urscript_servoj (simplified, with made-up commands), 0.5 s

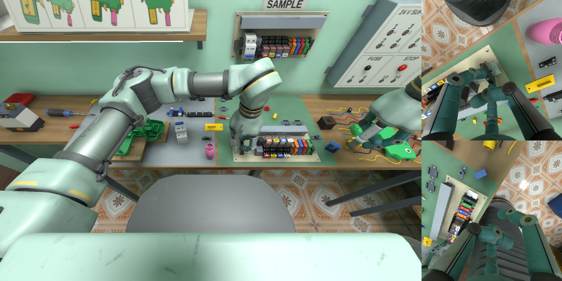R joints 123 81 -103 126 -121 129 0, 325 -400 149, 0 0 -100, -100 0 0, 30, tips 0 27 106, 18 11 146, -18 10 146. L joints 85 -2 -82 99 -137 123 148, 386 -105 52, 1 0 -100, 0 100 0, 29, tips 0 -27 106, 17 -9 146, -18 -9 146. Torso joints 250. Base. Head 0 55. Camera 96 -3 476, 58 0 -82, 0 -100 0
right: servoj([2.1501, 1.4132, -1.7948, 2.2034, -2.1070, 2.2576, 0.0001])
right: rq_move(202)
right: set_thumb([0.000, 0.027, 0.106])
right: set_index([0.018, 0.011, 0.146])
right: set_middle([-0.018, 0.010, 0.146])
left: servoj([1.4806, -0.0375, -1.4256, 1.7344, -2.3954, 2.1439, 2.5817])
left: rq_move(203)
left: set_thumb([0.000, -0.027, 0.106])
left: set_index([0.017, -0.009, 0.146])
left: set_middle([-0.018, -0.009, 0.146])
set_torso([0.250])
set_base([0.000, 0.000, 0.0000])
set_head([-0.0005, 0.9527])

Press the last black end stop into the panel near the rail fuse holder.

right: servoj([2.1489, 1.4117, -1.7961, 2.1980, -2.1073, 2.2568, -0.0034])
right: rq_move(201)
right: set_thumb([0.000, 0.027, 0.105])
right: set_index([0.019, 0.010, 0.146])
right: set_middle([-0.018, 0.010, 0.147])
left: servoj([1.4835, -0.0419, -1.4305, 1.7209, -2.3896, 2.1437, 2.5742])
left: rq_move(191)
left: set_thumb([0.000, -0.028, 0.105])
left: set_index([0.021, -0.017, 0.149])
left: set_middle([-0.018, -0.016, 0.150])
set_base([0.000, 0.000, -0.0001])
